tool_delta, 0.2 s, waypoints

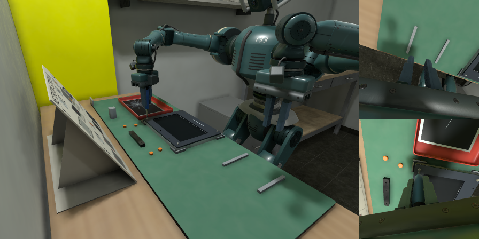R -130 285 803, 0 100 -1, 55 0 84, 17. L 232 211 453, 0 100 0, -65 0 76, 22. Base. Camera 392, 1 41 91, 100 -2 0

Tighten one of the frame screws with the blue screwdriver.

R500501504500500602483 L501500500 B500500500
